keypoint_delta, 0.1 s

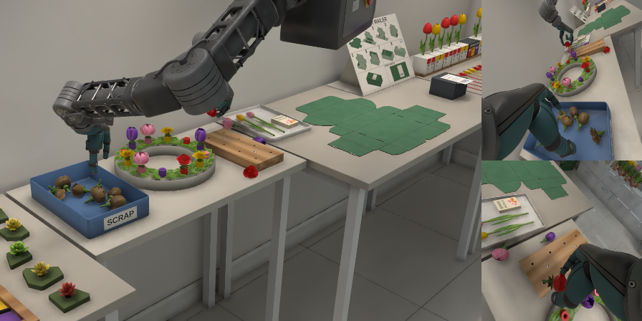R -59 727 1922, -39 90 21, 85 44 -30, 23, tips 15 20 124, 16 73 125, 6 45 66, -10 41 59. L -322 699 1450, 0 100 1, -13 1 -99, 48, tips 15 -4 124, 15 -89 125, 6 -44 74, -10 -40 66. Base. Camera 866, 2 43 90, 100 -4 0

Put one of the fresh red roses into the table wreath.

R496501495507501498477490499t501505499i501495499m500500500r500501499 L500500500501499505500500496t500500500i500499501m500500500r500500500 B500500500
